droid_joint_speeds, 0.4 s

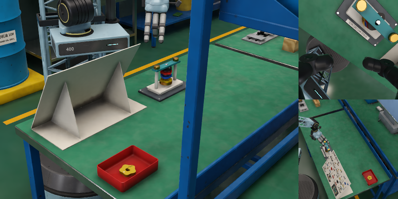R joints -23 0 22 131 -1 47 73, 363 297 1076, 3 0 -100, 89 -45 3, 48, tips 0 -37 158, 30 125 157, 0 34 160, -30 123 158. Torso joints 484. Base. Camera 1905 -309 1640, -83 31 -47, 34 94 2

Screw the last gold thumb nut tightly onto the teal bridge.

[0.00, -0.08, -0.01, 0.04, 0.03, 0.03, -0.06, 0.69, 0.000, 0.000, 0.000, 0.000, 0.000, 0.000, 0.000, 0.000, 0.000, 0.000, 0.000, 0.000, 0.000, 0.000, 0.000, 0.000]
